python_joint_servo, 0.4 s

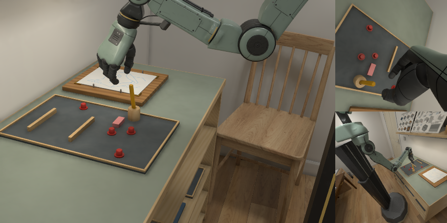R joints -50 21 94 1 -96 -63, 458 412 170, 40 -32 -86, -20 88 -43, 17, tips 19 31 149, 20 81 150, 8 53 89, -13 48 80. Torso joints 745. Camera -499 964 616, 70 -54 -46, -59 -81 6
arm.servo_j([-0.865, 0.365, 1.647, 0.026, -1.669, -1.092])
arm.gripper.move(0.017)
arm.move_thumb(0.019, 0.031, 0.149)
arm.move_index(0.020, 0.081, 0.150)
arm.move_middle(0.008, 0.053, 0.089)
arm.move_ring(-0.013, 0.048, 0.080)
torso.move(0.745)

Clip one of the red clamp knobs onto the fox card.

arm.servo_j([-1.012, 0.299, 1.826, 0.034, -1.615, -0.504])
arm.move_middle(0.008, 0.052, 0.089)
